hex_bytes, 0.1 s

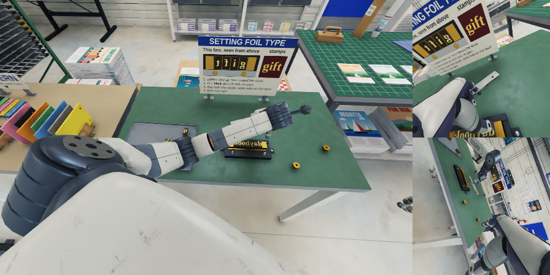R 524 440 57, 34 91 25, -41 -10 91, 96, tips 15 -12 123, 21 106 124, 4 106 125, -13 107 122, -28 104 102. L 249 551 454, 19 98 3, 16 0 -99, 44, tips 15 -7 126, 14 -89 127, 6 -44 74, -10 -40 66, -21 -39 59. Base. Head 37 54. Camera 649, 0 81 59, 100 0 0

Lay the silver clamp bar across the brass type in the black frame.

8008008008008008000008008008008008008008008008008008008008008008008008008008008008004588008117F9800800800800800800800800800800800800800800800800800
